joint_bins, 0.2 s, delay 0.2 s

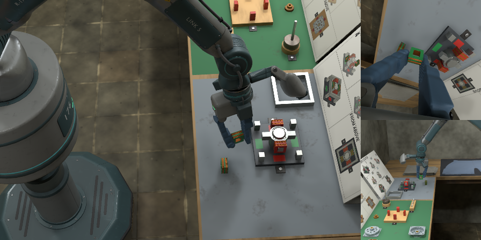R joints 9 43 98 -24 30 82, 635 -149 84, 15 -23 -96, 94 32 7, 28. Torso joints 216. Base. Camera 520 -824 1184, -3 55 -83, 100 0 -4

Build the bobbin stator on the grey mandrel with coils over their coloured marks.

130 129 124 151 120 79 2 128 128 128 128
